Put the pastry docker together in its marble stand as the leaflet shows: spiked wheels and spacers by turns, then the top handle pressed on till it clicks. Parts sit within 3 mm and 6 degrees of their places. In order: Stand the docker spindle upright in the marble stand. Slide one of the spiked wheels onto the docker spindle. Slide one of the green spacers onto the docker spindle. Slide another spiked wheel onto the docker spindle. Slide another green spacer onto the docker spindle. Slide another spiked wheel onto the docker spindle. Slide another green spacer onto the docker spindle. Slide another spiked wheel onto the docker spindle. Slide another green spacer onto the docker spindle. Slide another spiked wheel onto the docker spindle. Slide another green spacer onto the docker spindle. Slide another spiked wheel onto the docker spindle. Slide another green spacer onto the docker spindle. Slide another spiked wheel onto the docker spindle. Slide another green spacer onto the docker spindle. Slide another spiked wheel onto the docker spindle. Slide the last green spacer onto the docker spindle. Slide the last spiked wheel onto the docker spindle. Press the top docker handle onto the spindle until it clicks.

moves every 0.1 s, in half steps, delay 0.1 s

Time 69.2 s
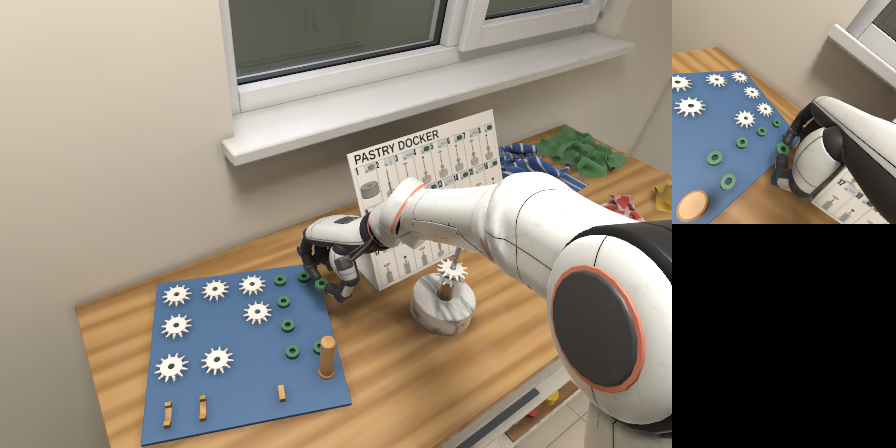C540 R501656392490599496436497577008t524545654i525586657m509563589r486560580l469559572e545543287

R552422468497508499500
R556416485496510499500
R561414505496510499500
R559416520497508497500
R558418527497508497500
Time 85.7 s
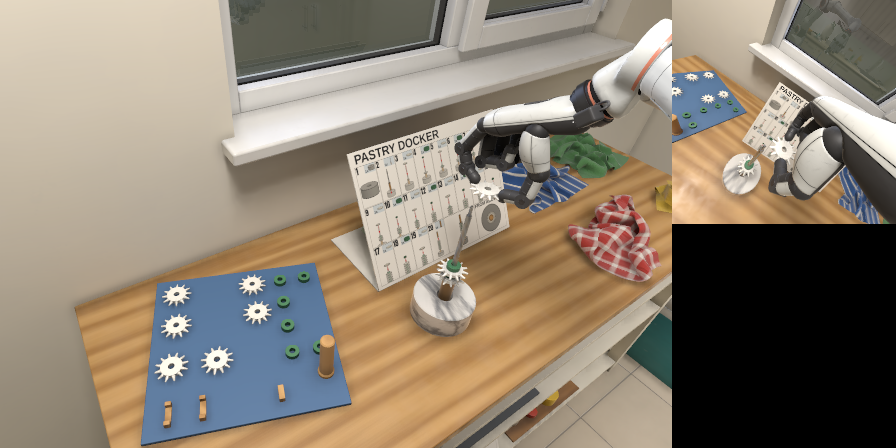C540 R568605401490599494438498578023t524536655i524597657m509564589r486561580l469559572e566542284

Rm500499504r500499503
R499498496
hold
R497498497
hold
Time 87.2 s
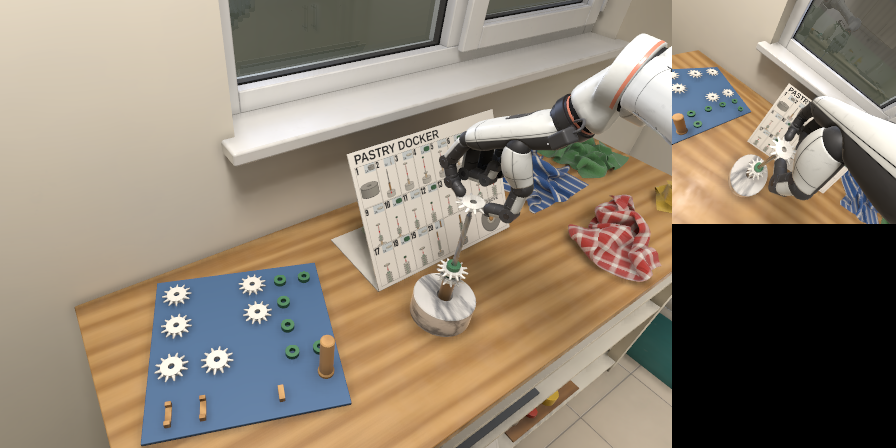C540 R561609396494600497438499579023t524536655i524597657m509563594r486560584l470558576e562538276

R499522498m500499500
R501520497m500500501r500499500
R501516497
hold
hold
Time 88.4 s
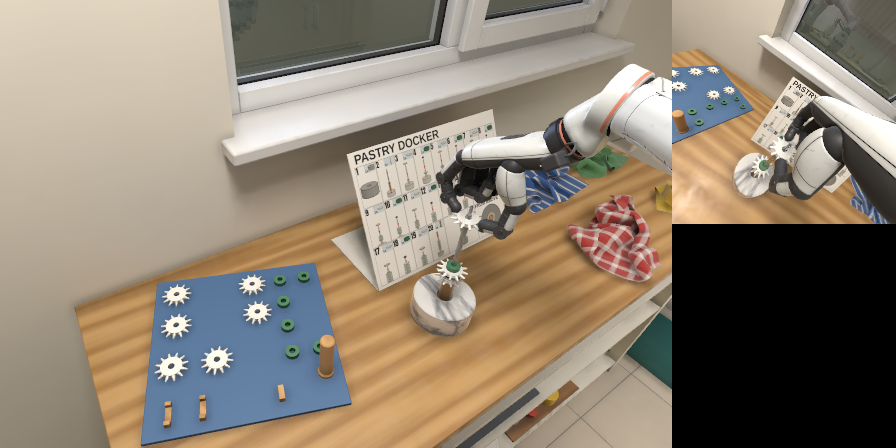C540 R561618395490599494439499579023t523536655i524597657m509563595r486559585l470558577e563539279

R503564501487500519500t500499500m500500507l501497504
R502562499489500518500i500501500r500500503l501498504
R501558497i500501500r500500502
R501556497499500503500t501500500r500499502l500501502
R499542496r500499502
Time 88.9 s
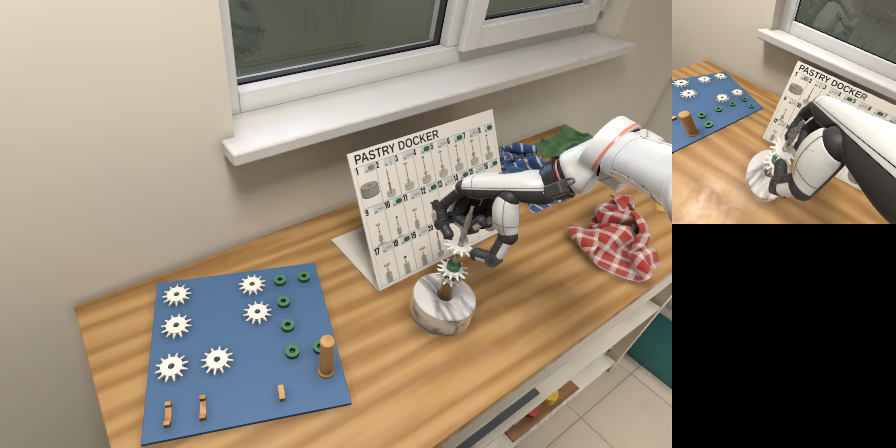C540 R561635396476596483439498579024t523534655i524598656m509562605r486558592l470554583e569546289

R499528496t500498500i500502500
R499512498t497495505i498506506l500501501
R499502498
hold
Rt500499502
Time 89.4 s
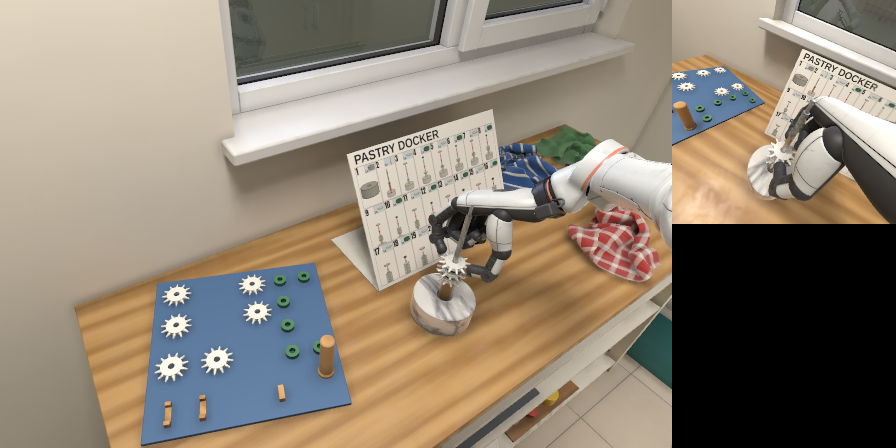C540 R561642395476596483438498579031t521530658i522604661m509562605r486557594l469556585e570547291

hold
Rt500499501
Rt500499501
hold
R502496499
R510486505
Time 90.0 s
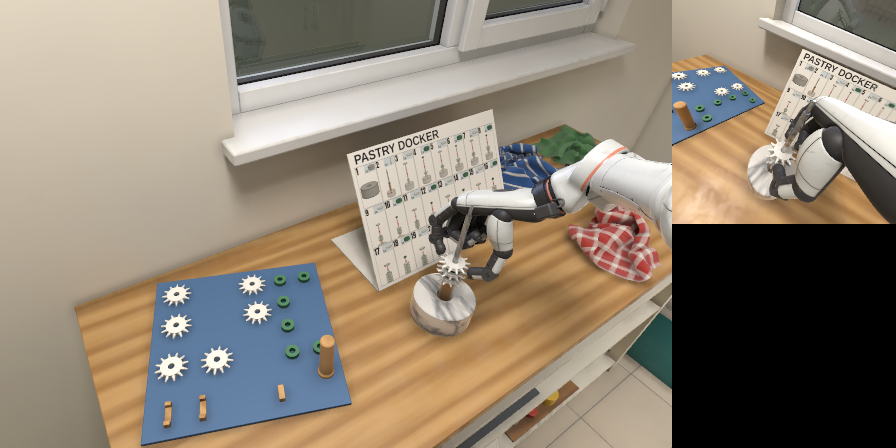C540 R561642395476596483439498579034t521528661i522605662m509562605r486557594l469556585e569547291

R520478515
R532474525
R535476528t501503495i501497495
R512472517500496500500t502505493i502495494
R482466502501490497500i501495495
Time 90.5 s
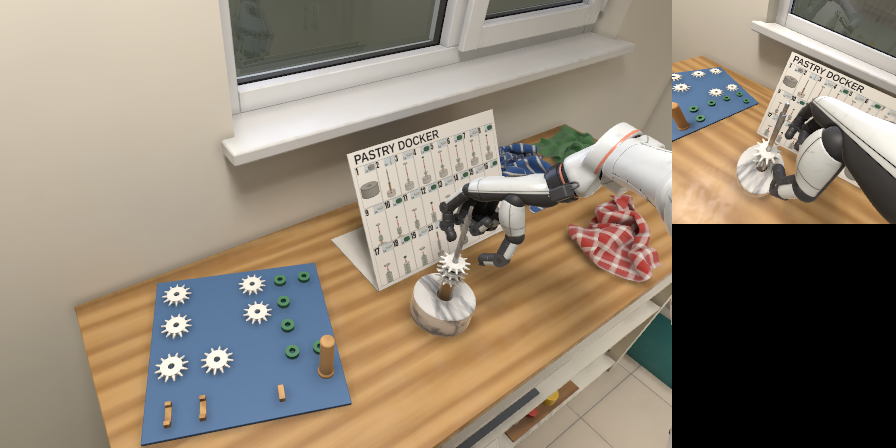C540 R567637401476596483438498579032t522529660i522604661m509562605r486557594l469556585e572550295

R449456485503486497500t501503497i501496498
R429448475505484496500i500495500
R419446472504482494500t500502500
R413446474503480495500i500497500
R410454477503484495500i500499500
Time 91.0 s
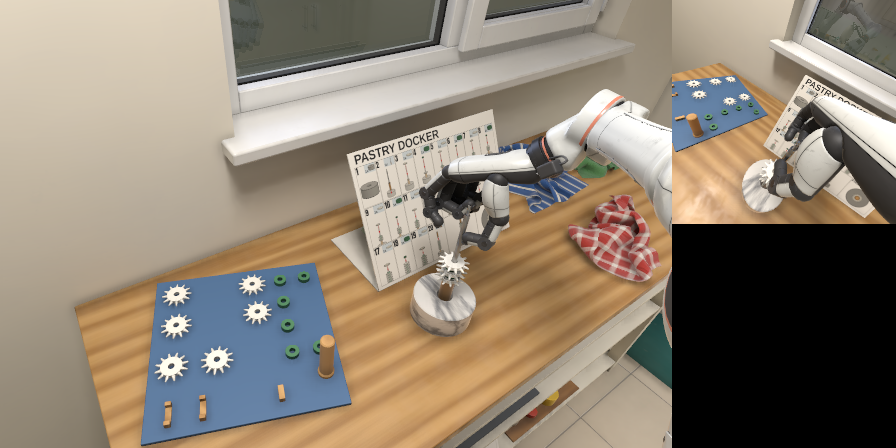C540 R551624397482597483427498569023t523534654i524596657m509562605r486557594l469556585e564545289

R405460481503488497500t500503500i500498499m500500499r500500499l501500499
R403476488503492497500t501502500i500499500m500500501r501500500l501500500
R400494497503500495500i500498500m499500500r501500500
R401514508503508497500t501503499i501497499m500500498r500500498l500500498
R411532517505514496500t500501500i500501500m500500501r499500500l500499500
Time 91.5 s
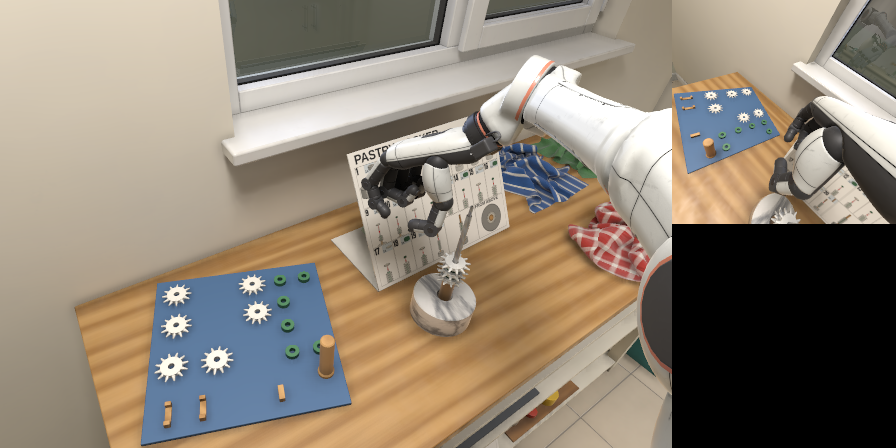C540 R528618394488598484422501563020t524537654i524594656m509562605r486557594l470556584e556541285

R420550527505522496500m500500501l500500501
R426560531506526498500
R433564533506526498500
R434566535507528496500
R434566535507528496500
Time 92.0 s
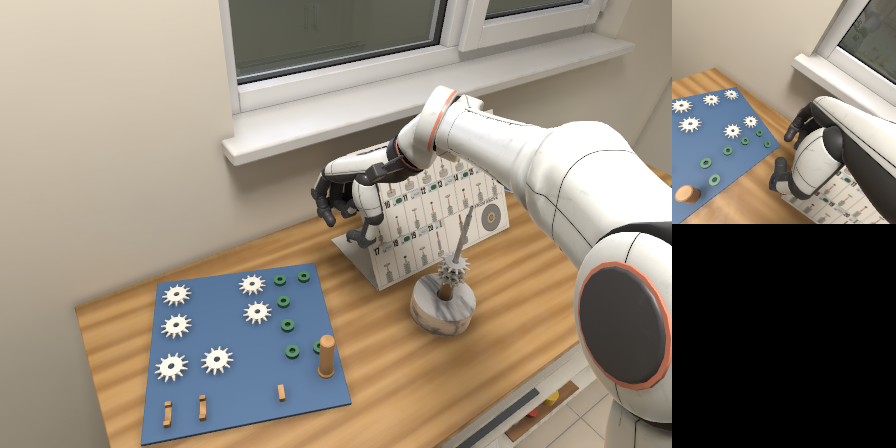C540 R505632401490599489436502577019t524538654i524595656m509562605r486557594l470556585e548543287

R437568532508526497500
R452578527508522497500
R466588518506516498500
R484590509
R497586503
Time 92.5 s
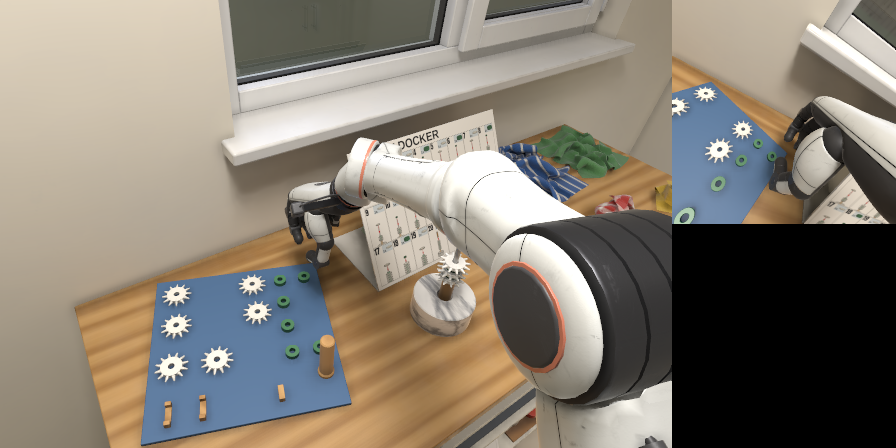C540 R490653409491599494453502588019t524538654i524595656m509562605r486557594l470556585e539548294

R504568499503502501500
R506546498
R506520498
R504506499
hold
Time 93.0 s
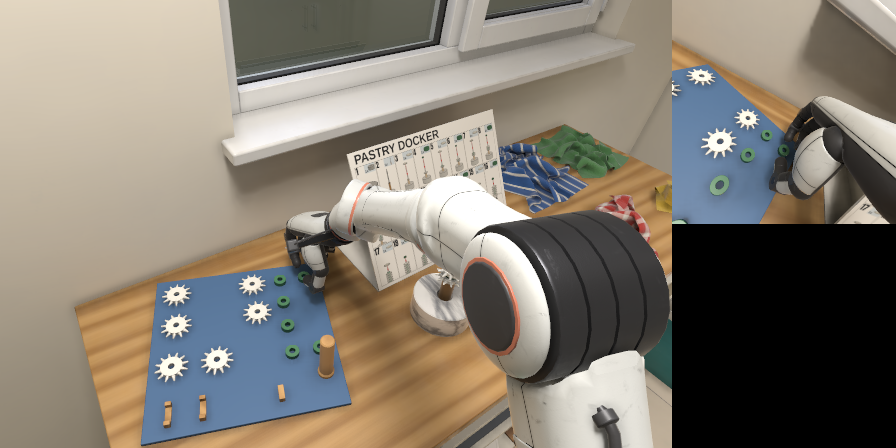C540 R489669410491599495454500589019t524538654i524595656m509562605r486557594l470556585e538553300

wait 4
R502498499
hold
hold
hold
R504512511
R504524526503500501500
R504530526
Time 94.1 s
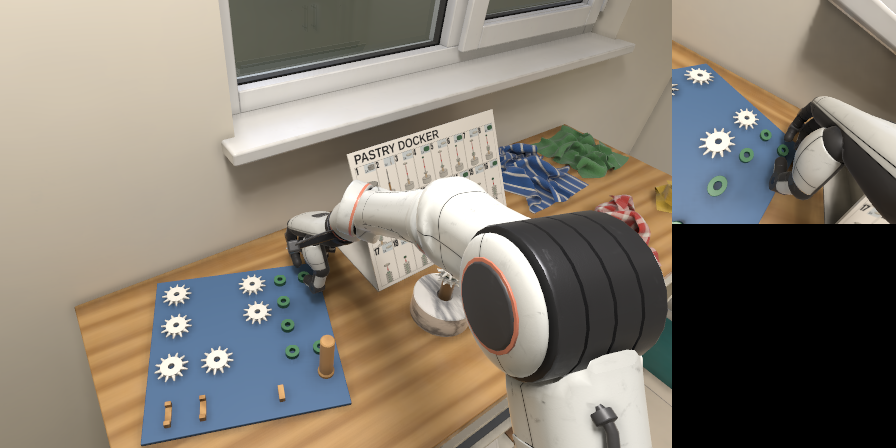C540 R489670411491599495454500589019t524538654i524595656m509562605r486557594l470556585e538554301

R504524520504500501500
R503522509
R501520504
hold
R501502497
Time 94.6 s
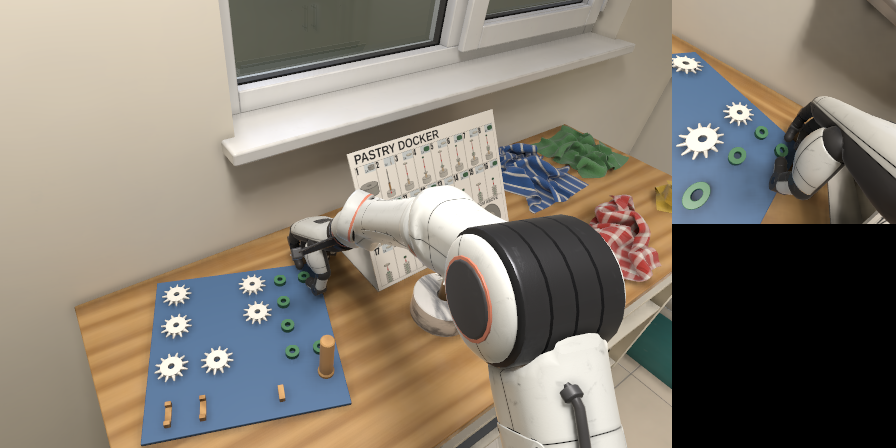C540 R490677416490599497454498589019t524538654i524595656m509562605r486557594l470556585e537559306

hold
Rt500503500i500497500
Rt500505500i500495500
hold
Rt500503501i500496501
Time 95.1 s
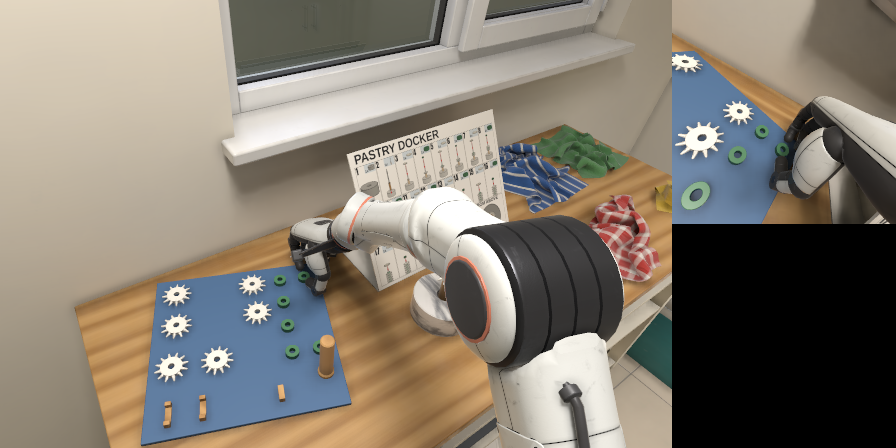C540 R490677416490599497454498589015t524541654i524593656m509562605r486557594l470556585e537559306

Ri500496501
Ri500495500
Rt500502500i501495500
R499502498t500503500i501495500
Rt500500499i500499499l500500499
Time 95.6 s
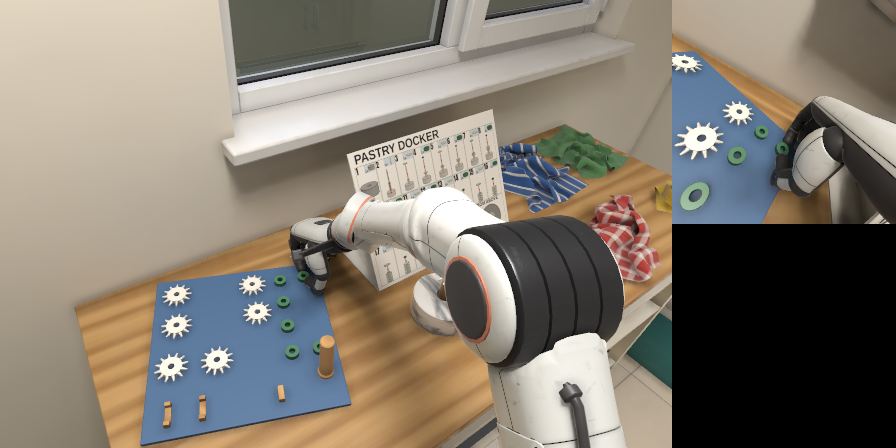C540 R490677416490599497454498589009t524544654i525587657m509561605r486557594l470556585e537559306

Rt500502499i500498498m500500497r500500497l500500497
R501502497t500503499i500497498m500499495r500500496l501501496
Rt501504499i501496499r500500496
Rm500500495r500500496l501501496
Rm500500495r500500496
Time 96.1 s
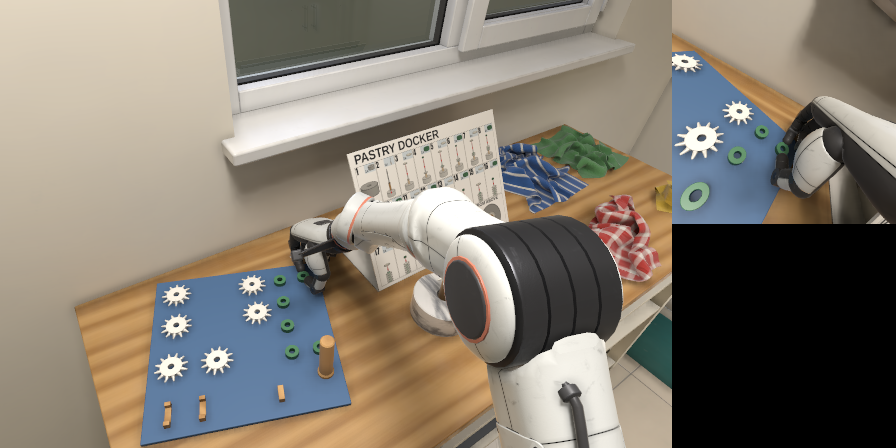C540 R490678416490599497454498589007t524545654i525586656m509561601r486557590l470556581e537559306

Ri500496499r500501496l501501497
R501498497m500500496r500501496l500501497
R501482497m500500496r500501496l500501497
R501462497
R500434500t500504499m500501496r500501496l500501497
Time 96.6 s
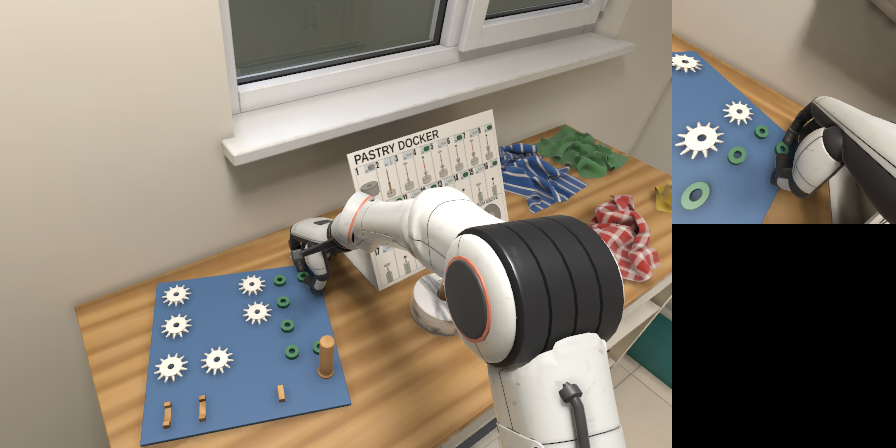C540 R490677416490600497454498589007t525545654i525586656m509561594r486558584l469558576e537559306

R500414500
R497400499
R492402494m500502498r499502498l500501499
R473416488498498501500
R460436480498496501500
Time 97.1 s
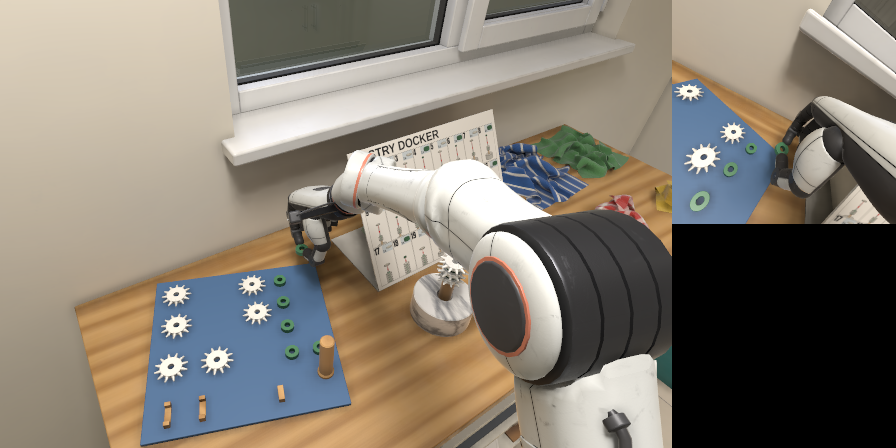C540 R489654416490599498455497589008t524545654i525586656m509562590r486559580l469559573e539551298

R478452478498494501500
R508456480500492500500
R549456484498492501500
R577452485498492501500
R592448484498490501500
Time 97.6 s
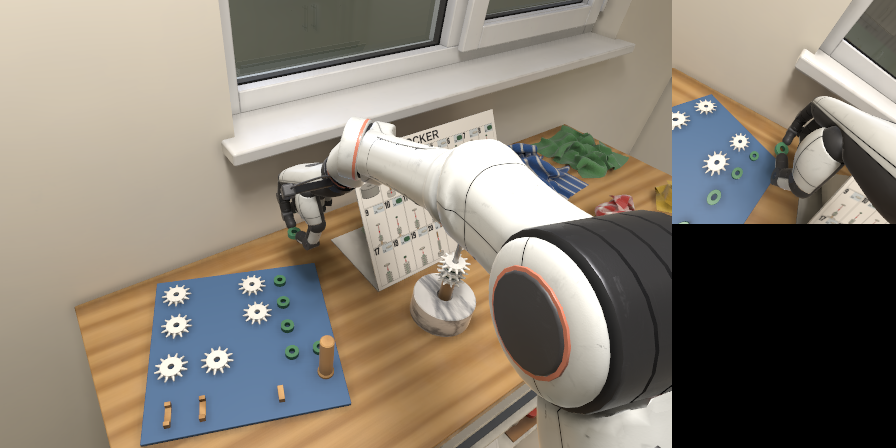C540 R488640411491600497450498586009t524545654i525586657m509564589r485560579l468560573e540546291

R594446484498490501500
R596446485498490501500
R594448485497490499500
R596446485497490499500
R594446484496492499500
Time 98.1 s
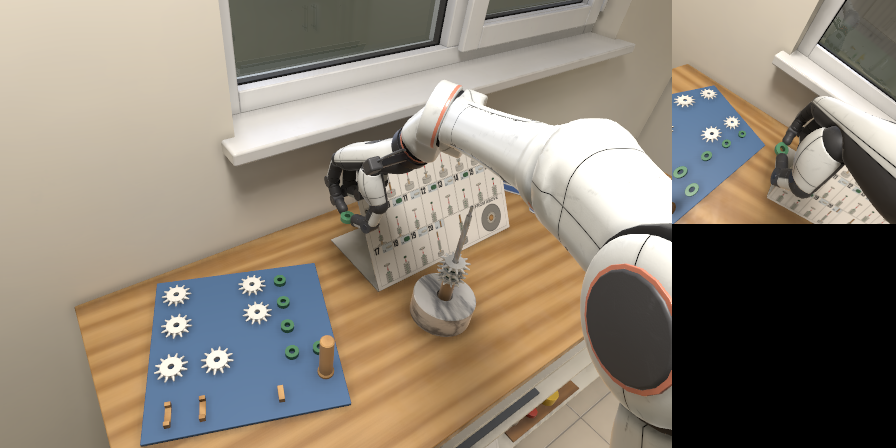C540 R513626407491599496442498581009t524545654i525586657m509564589r485560579l468560573e550541285

R586442486496500499500
R581434490497508499500
R570434494497518499500
R559444495497524499500
R570466487497520499500
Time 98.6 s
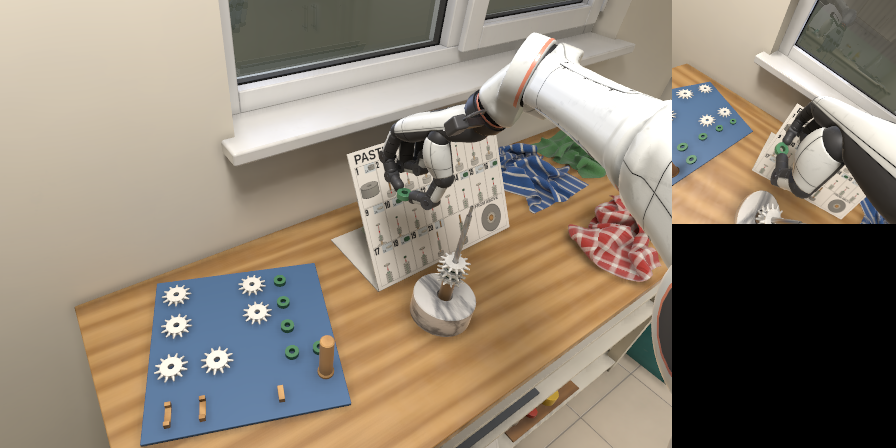C540 R536609404490599495445499584009t524545654i525586657m509564589r485560579l468560573e556539280

R592482480500512500500
R597496476500504500500
R591502476
R571504480
R548502486
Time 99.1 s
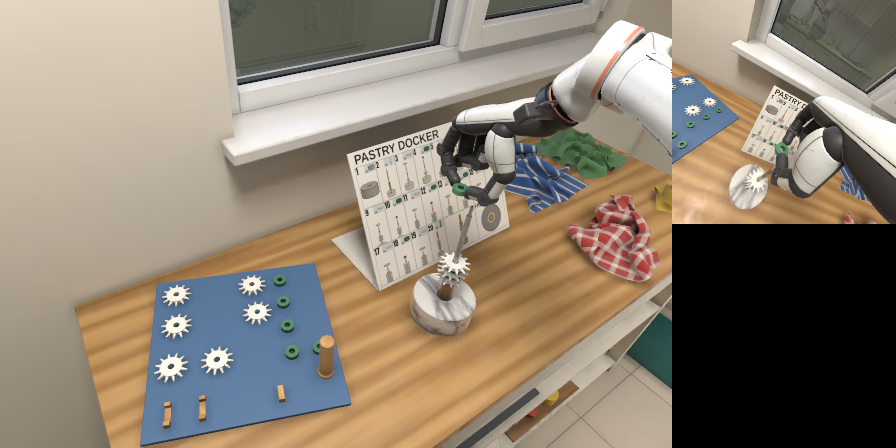C540 R559605400490599496454499589009t524545654i525586657m509564589r485560579l468560573e561537275

R521500493
hold
hold
hold
hold
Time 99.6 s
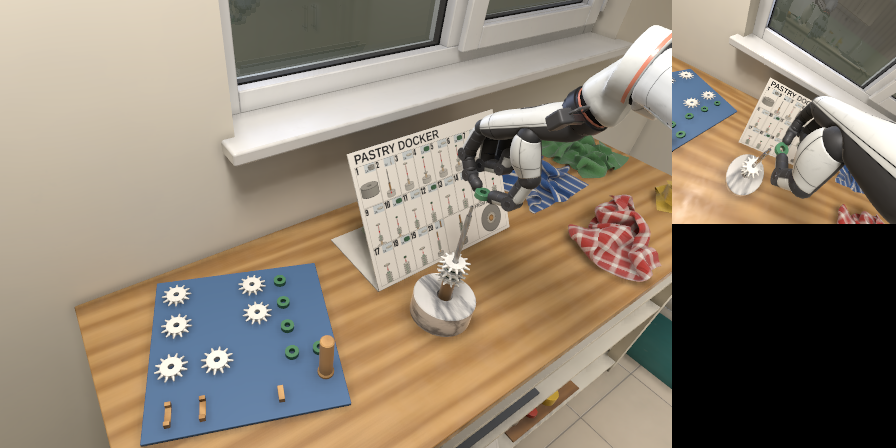C540 R565606399490599495454500589009t524545654i525586657m509564589r485560579l468560573e563538276

hold
R499500496
hold
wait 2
R489500491
R478504484
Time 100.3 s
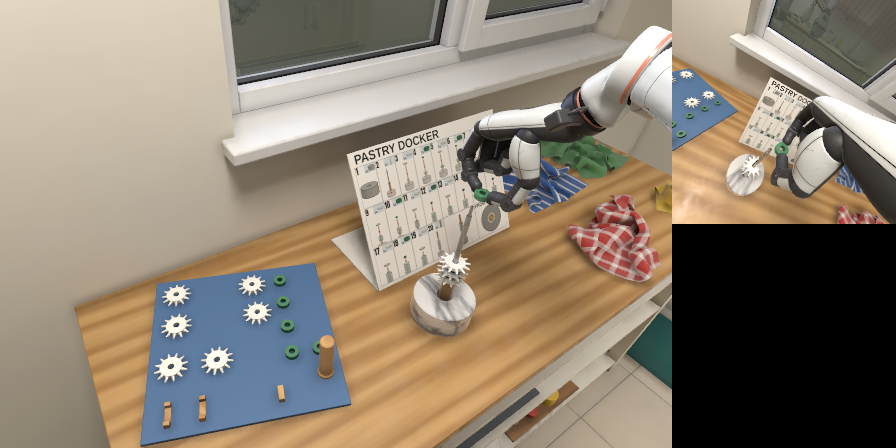C540 R565606398490599495454500589009t524545654i525586657m509564589r485560579l468560573e562537275

R481510487
R492518494
R497524497
R499524498
R499524498
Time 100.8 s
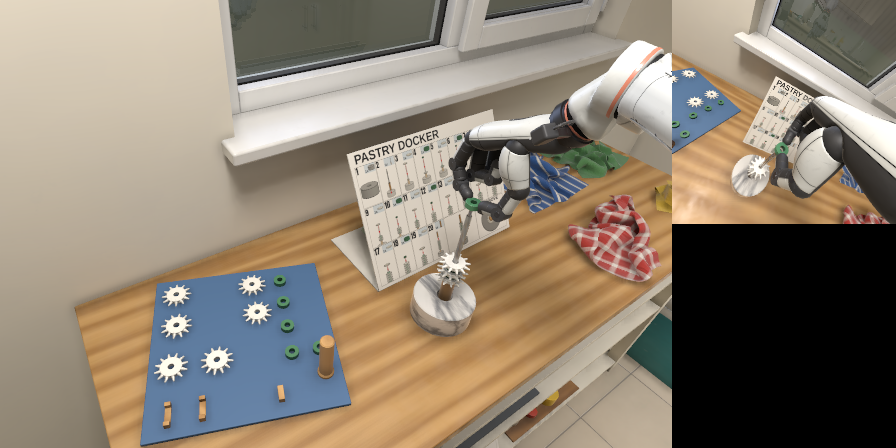C540 R562610396490599495454500589009t524545654i525586657m509564589r485560579l468560573e561536273

R501520497
R499510498
R499502498
hold
hold
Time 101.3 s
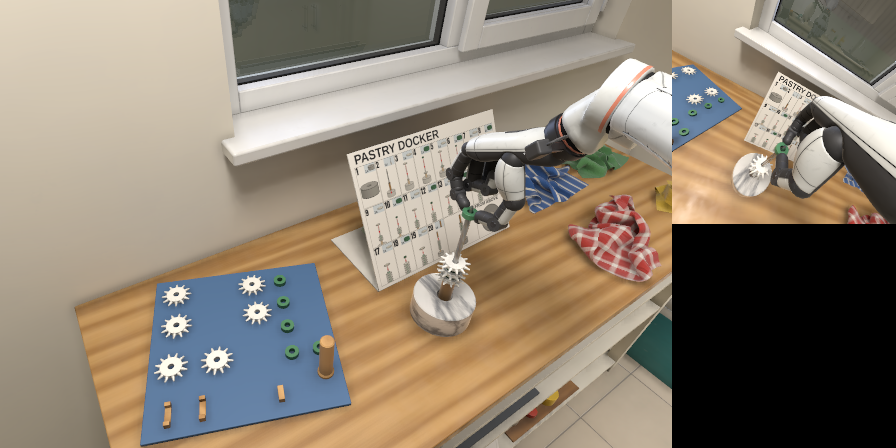C540 R562615396490599495454500589009t524545654i525586657m509564589r485560579l468560573e561537274

R501516497497500505500
R501540497495502510500
R504564499492502513500
R504576499492500515500
R504580499494500515500
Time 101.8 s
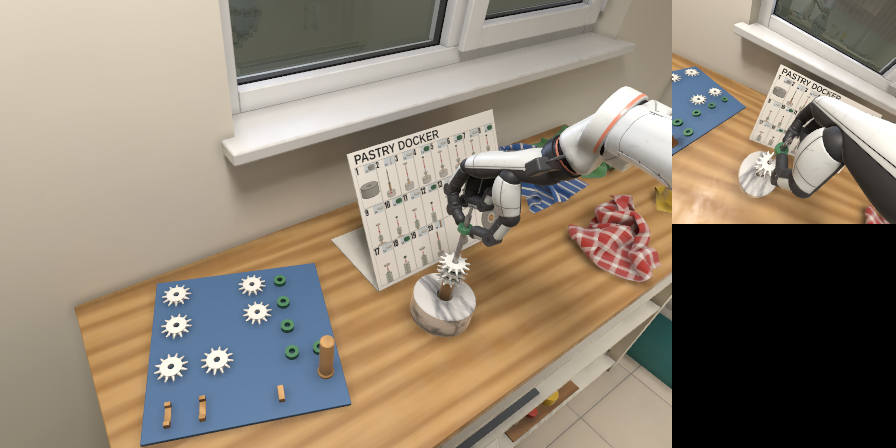C540 R562627396481598490454501589009t524545654i525586657m509564589r485560579l468560573e564540280

R501574497497500509500
R499554498
R499534496500500500500t501503499
R501514496t500501500i500499500
R501504497t500499500i500501500
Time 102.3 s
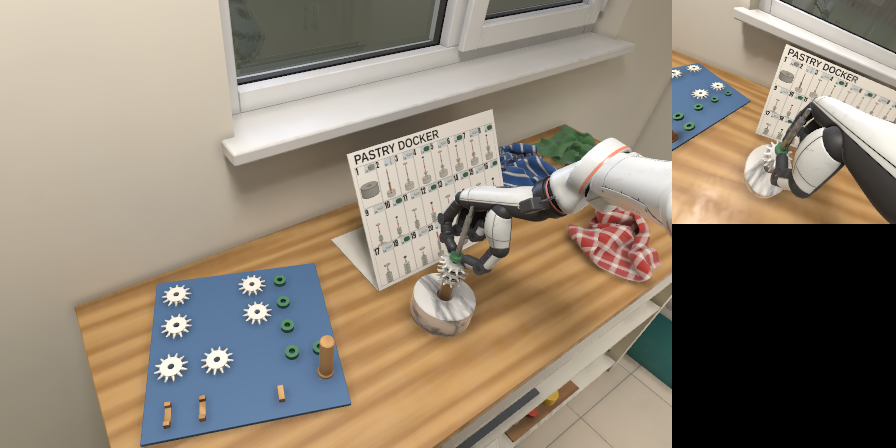C540 R561641396477596487454501589009t525545654i525586657m509564589r485560579l468560573e567543285

Rt500499500
R499498498t500498500i500502500
Rt500497500i500503500
Rt499494500i499507500m500499503r500499502l500499502
Ri499507500m500499508r501496504
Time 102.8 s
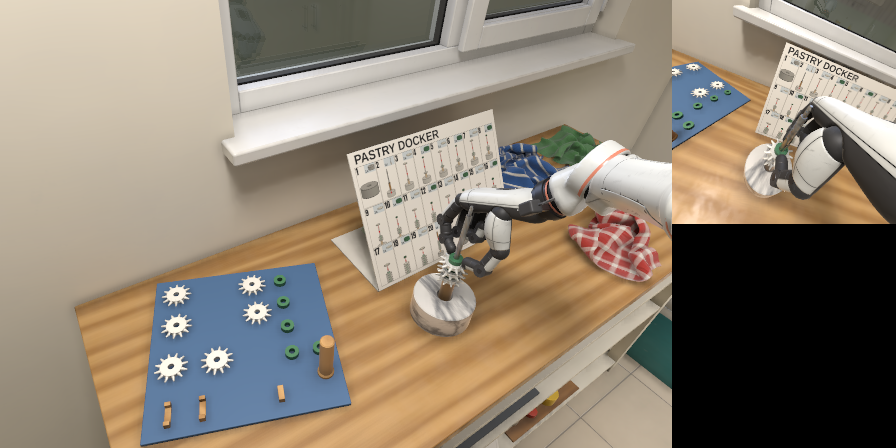C540 R562641396477597488454500589013t524542654i525589657m509564589r485560579l468560573e567543285

Rm500497511r500498509l501498504
Rt500499500m500498510r500499506l502497508
Rm500500508r500500505
Rm500501505r500500503l500500504
Rm500501503r500500503l500500503
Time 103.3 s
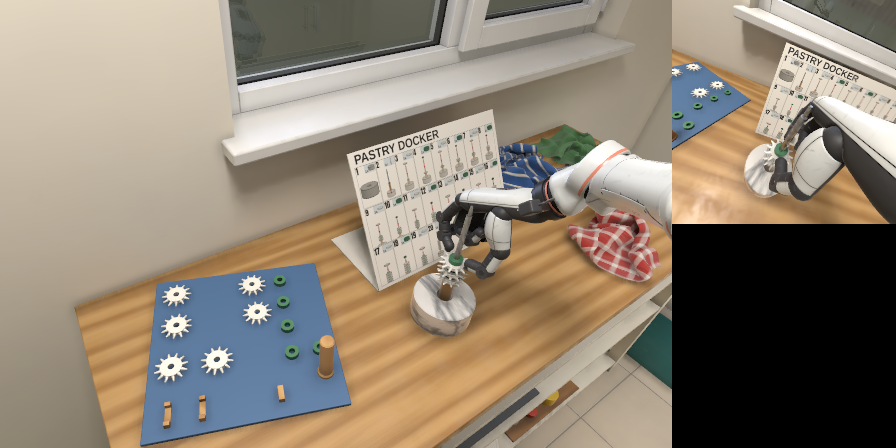C540 R562641396477597488454500589020t524537654i524595657m509561603r486557589l470556581e567543285

Rr500500503
Rm500500501r500500503
Rr500500503l501499501
Rl501499501
R501496497t500498500i500502499
R511486503t499492504i499508503
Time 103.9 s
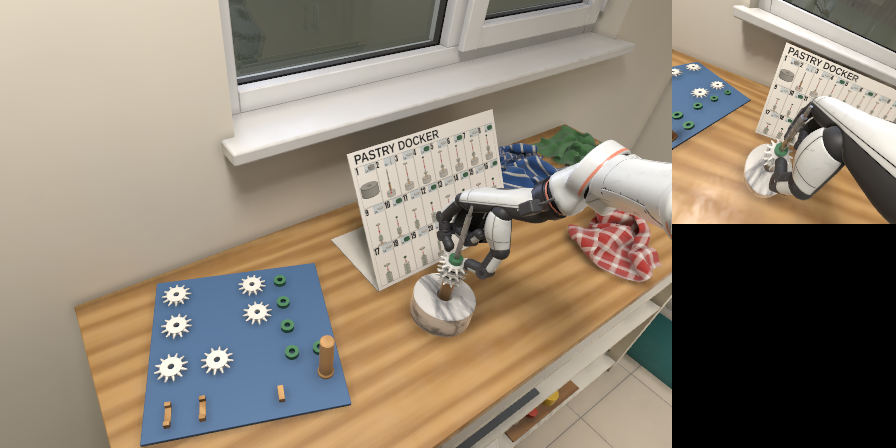C540 R562641396477597488454500589020t524537654i524596657m509562605r486557594l470555584e567543285

R525476511t498492505i498508504
R542470520
R547464522500502500500
R532444513500504500500
R511424501500504500500
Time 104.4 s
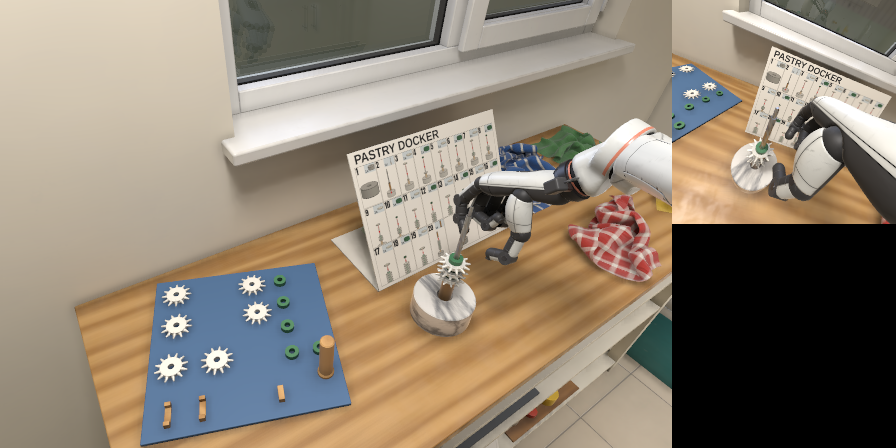C540 R571633401477597488455501589032t522529659i522604661m509562605r486557594l470555585e570545288

R491406492502506499500
R483400487501506497500
R475398483501506497500
R468406481
R452424476501502497500
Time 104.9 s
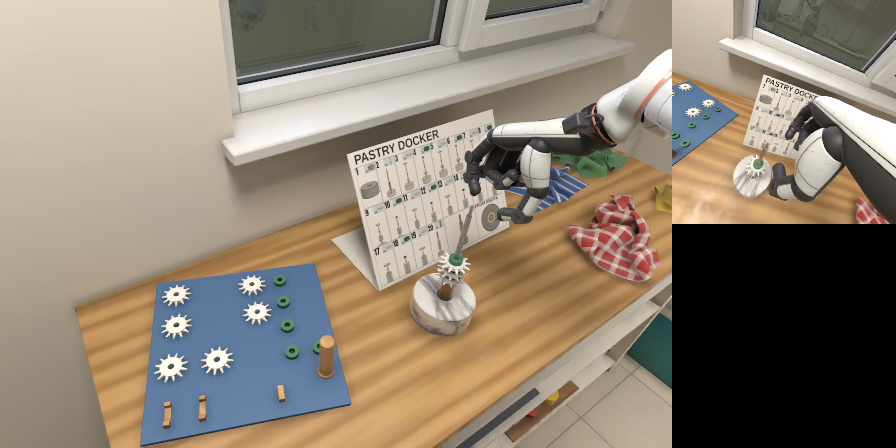C540 R567608398477597490460500592032t522529659i522604661m509562605r486557594l470555585e566540280

R436452473
R420490468501496497500
R413520466501492497500
R413540468501492497500
R414550470502492499500
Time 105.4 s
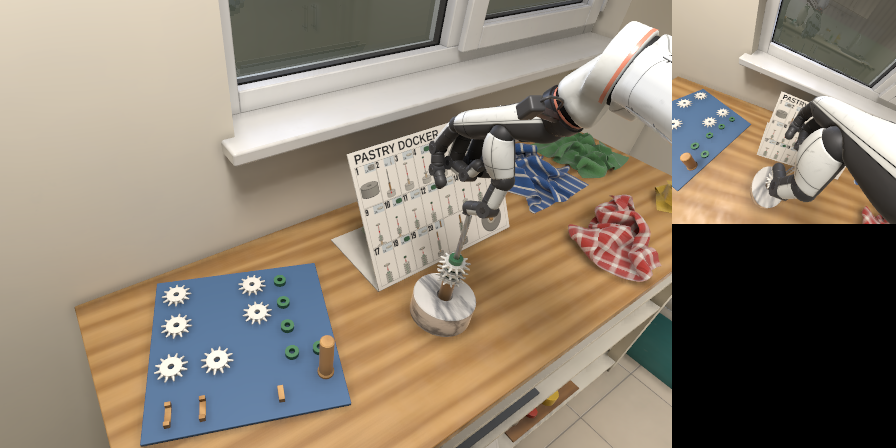C540 R548603390480598491458500591032t522529659i522604661m509562605r486557594l470555585e559535268

R416554469502492499500
R418554468501492497500
R418554468501490497500
R418552468502490499500
R418554470502492499500
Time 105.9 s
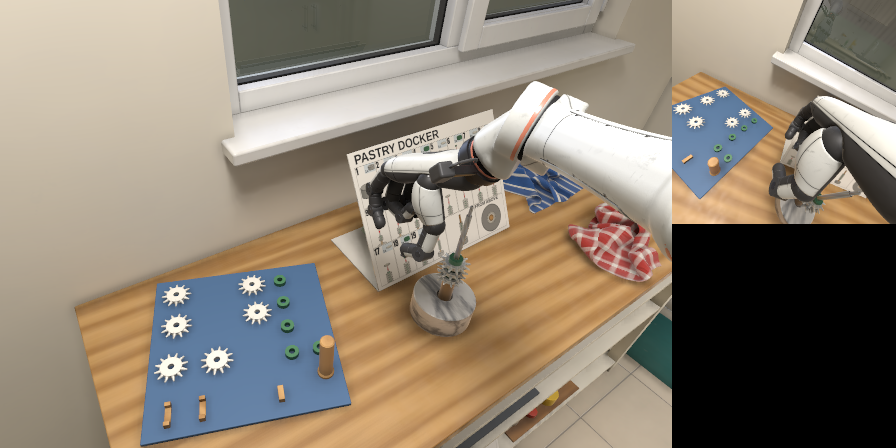C540 R525618382484598491450500587032t522529659i522604661m509562605r486557594l470555585e554533261

R418554470502492499500
R418552470502492499500
R420552470502492499500
R418552470502492499500
R418554470502492499500
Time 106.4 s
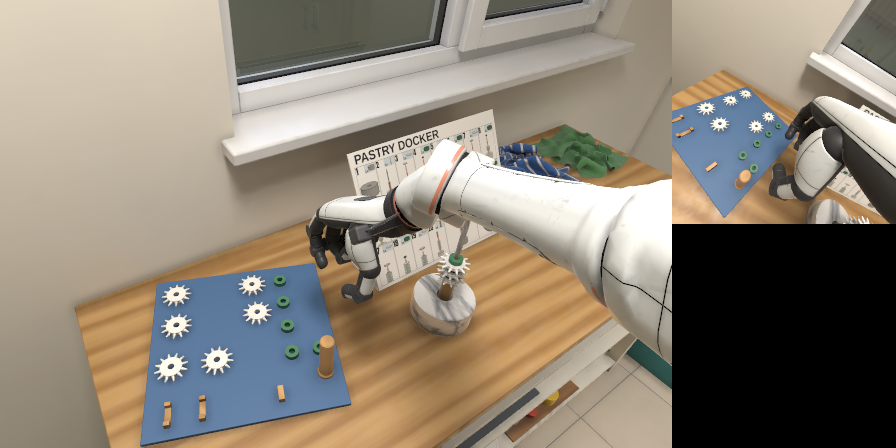C540 R499635373487599491443500582032t522529659i522604661m509562605r486557594l470555585e549533261

R418556468502492499500
R418554470502492499500
R419552472504490499500
R417554473504488499500
R417556473504484499500
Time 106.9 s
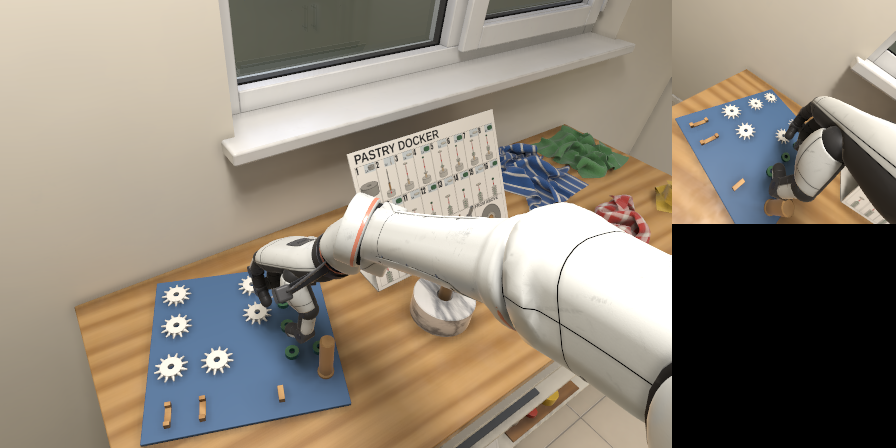C540 R479649365490599491436501577032t522529659i522604661m509562605r486557594l470555585e544534265

R418556475504482499500
R425554478502484499500
R434552480503488501500
R451542485
R469528489501498502500
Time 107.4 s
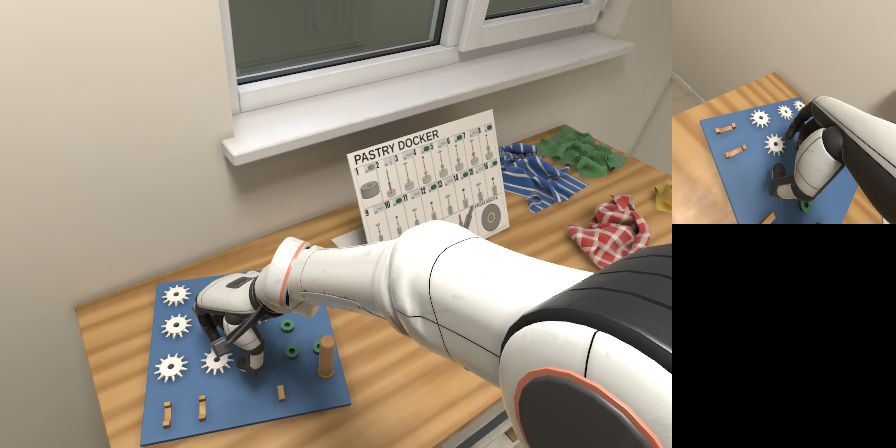C540 R458665359494599492426501567032t522529659i522604661m509562605r486557594l470555585e534539274

R486510496
hold
hold
hold
hold
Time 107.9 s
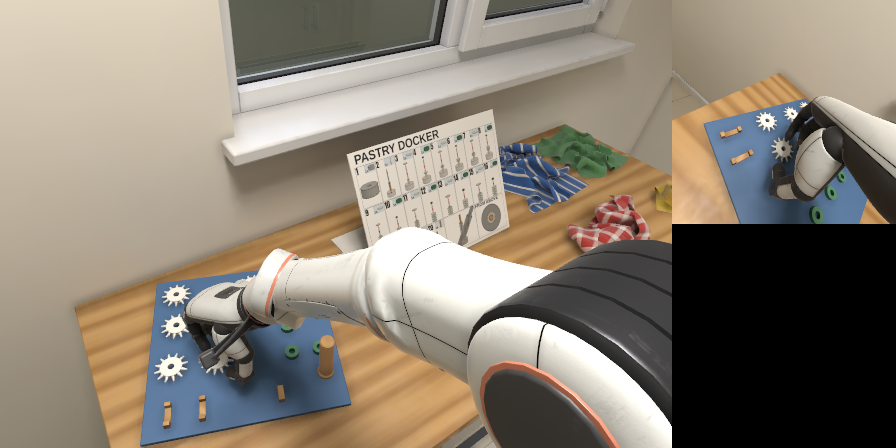C540 R455668358493599492426500567032t522529659i522604661m509562605r486557594l470555585e531540276

hold
R504498501
hold
hold
hold
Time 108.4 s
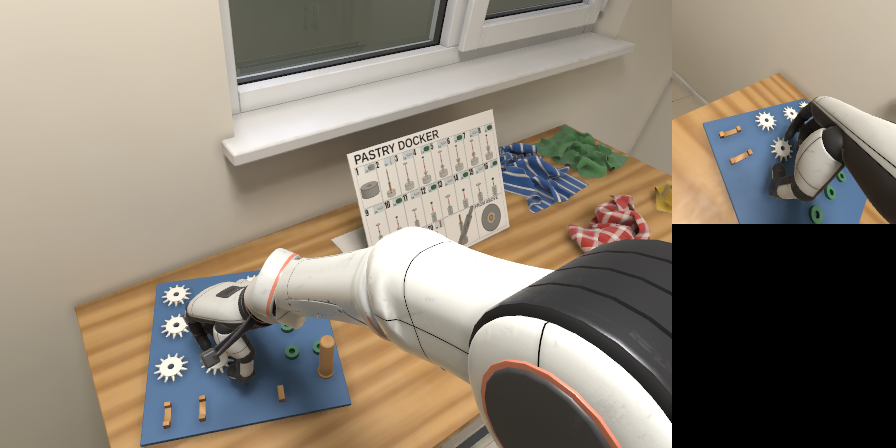C540 R456668358493599492426500567032t522529659i522604661m509562605r486557594l470555585e531540277

R497508511500502500500
R491518524
R490526527503504501500
R492524522503504501500
R497520511
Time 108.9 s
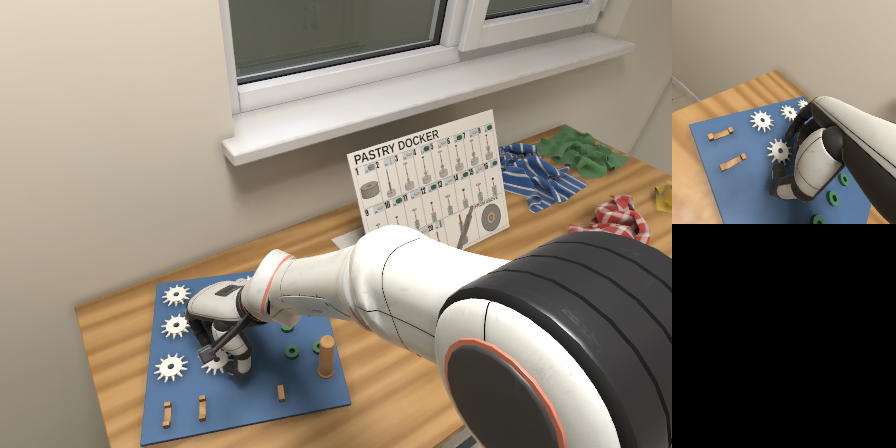C540 R454673363493599492427500569032t522529659i522604661m509562605r486557594l470555585e529543281

R499518504t501503495i501497496
R502514499t501503499i501497499r500500499
R501510497t501502496i501498496r499500500
Rt500501501i500499500r500500499
Rt500503500i500497499m500500497r500501497l500501498
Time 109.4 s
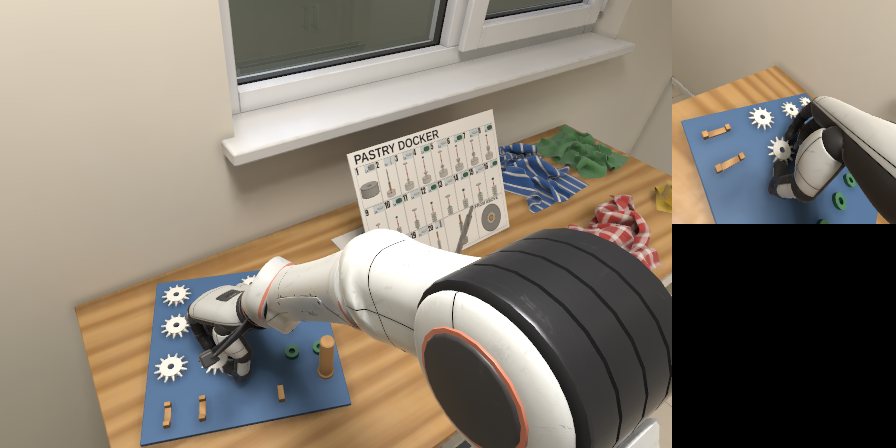C540 R453677364493599493428500569028t523532656i523601657m509562605r486557593l470555585e527545284

Rm500499495r500500496l501500496
Rt500503500i500497499r500500496l501500496
Rt500502499m500500495r500500496l501501496
Rt501504497i501496497m500500495r500501496l500501496
R501500497t501505497i501495498r500501496
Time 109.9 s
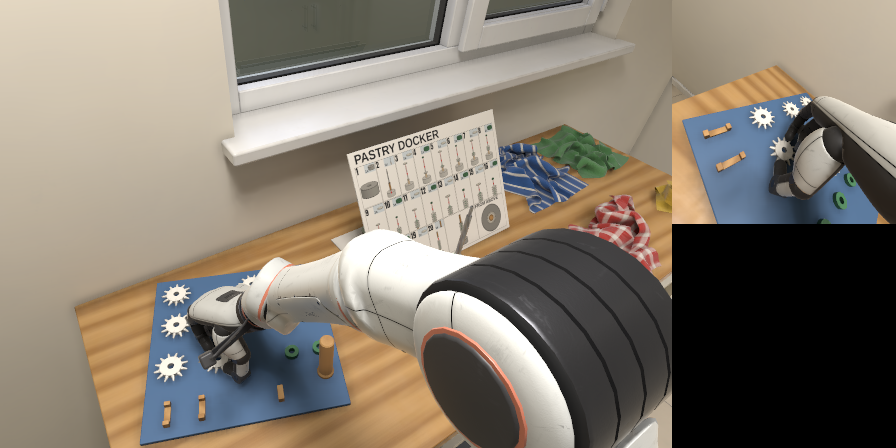C540 R453677364493599493428500569024t523534656i523598657m509561599r486557588l470556579e527545284

Rt501507497i501494498m500500496r500501496l500501497
Rm500500496r500501496l501501497
Rm500500496r500501496l500501497
R502496499m500501497l500501497
R504482499m500501497r499502498
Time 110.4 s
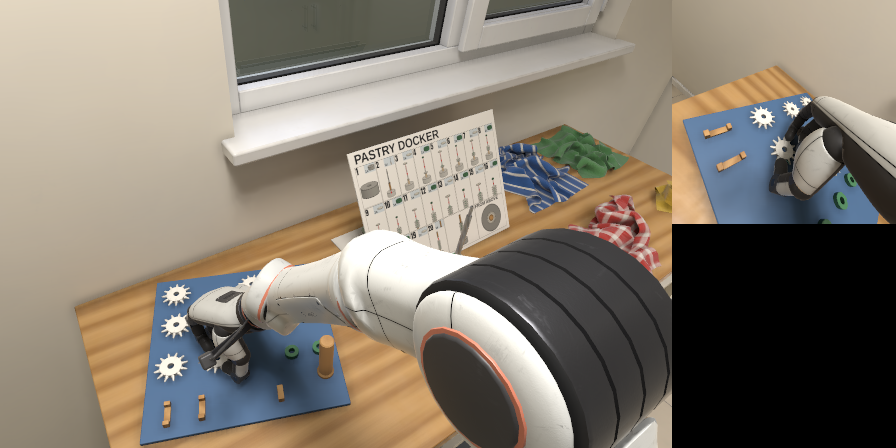C540 R453677364493599493428500569022t523536654i524597656m509561592r486558582l469558574e527545284

R506464500
R518442503500502500500i501493498m500502498r499502498l500501499
R532428508
R556428515500506500500
R577434521500510500500
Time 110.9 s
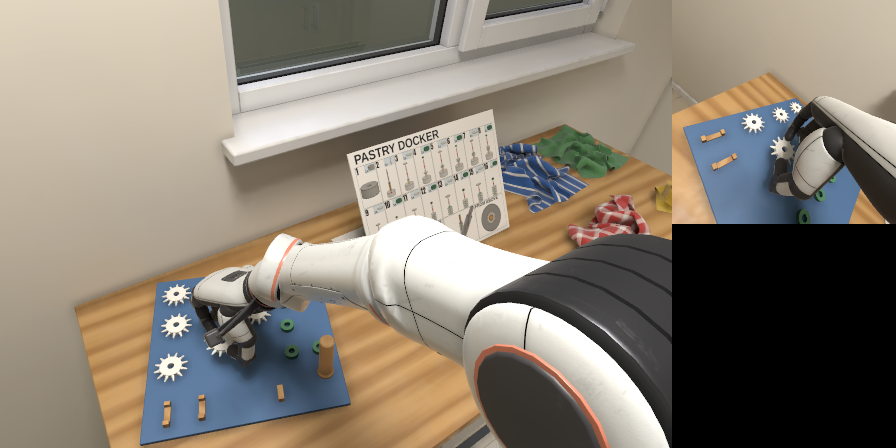C540 R458664365492599493429499570023t523536654i524597656m509564589r485560580l469560572e531541279

R588436523500512500500
R588438523500510500500
R588438523497510499500
R588438523497512499500
R586438524499512498500
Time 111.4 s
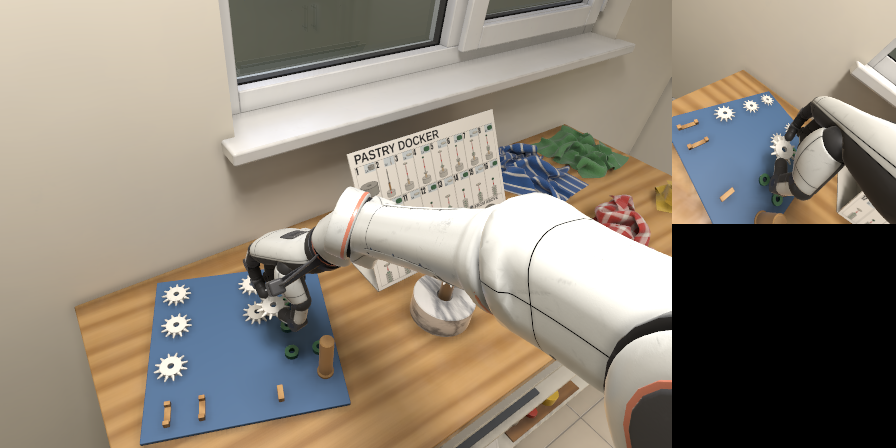C540 R481647372491599494437499577023t523536654i524597656m509564589r485561579l469560572e542535269

R588436523499510498500
R588438523499510498500
R590438525499512498500
R588438523499512498500
R586436524499510498500
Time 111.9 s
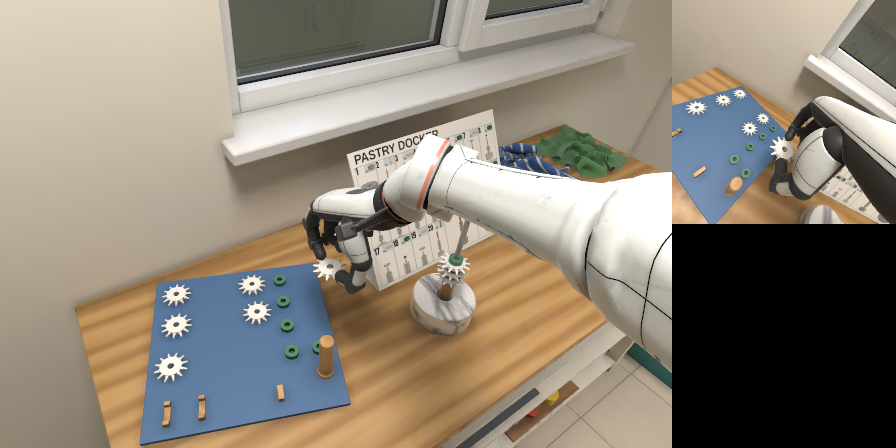C540 R505630379490599495446498584023t523536654i524597656m509564589r485561579l469560572e549533262

R586436524499510498500
R588436523500512500500
R588438523502512499500
R586440524501510497500
R590442525499510498500
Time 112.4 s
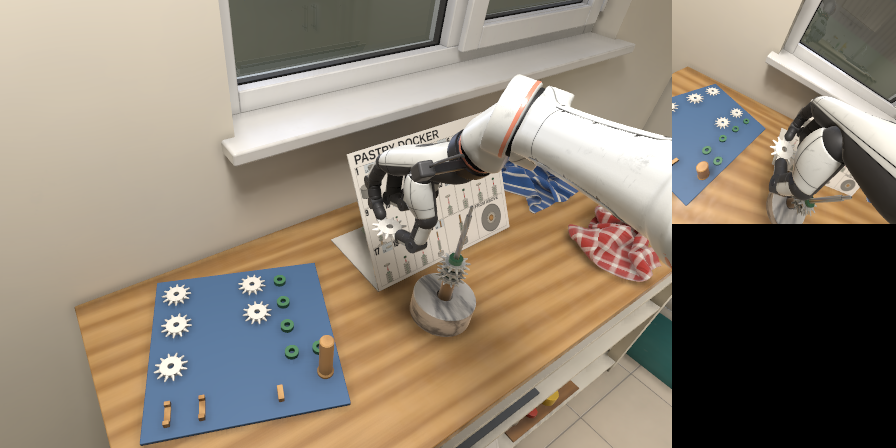C540 R528613386489599497455498589023t523536654i524597656m509564589r485561579l469560572e553532259

R593454526497508499500
R598470528499506498500
R600486528
R599496526500502500500
R590504525
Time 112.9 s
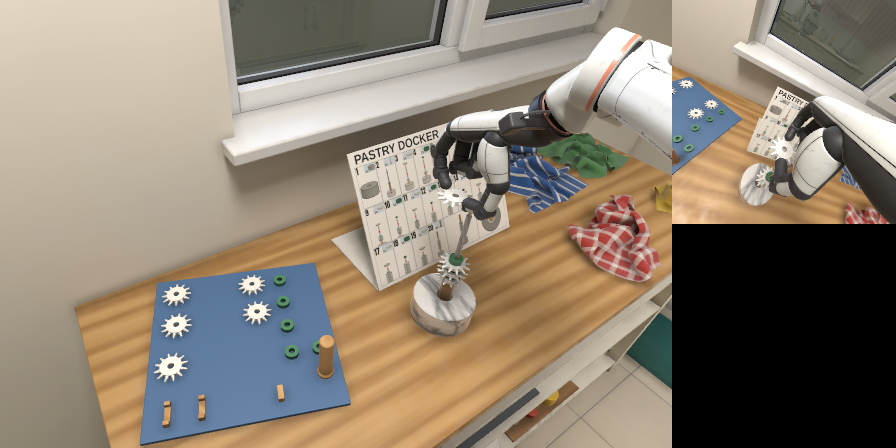C540 R555604394489599497460498592023t523536654i524597656m509564589r485561579l469560572e557534266

R570504519
R546502512
R520500504
Rt501505499i501494498
Rt501503500i501496499r500501500
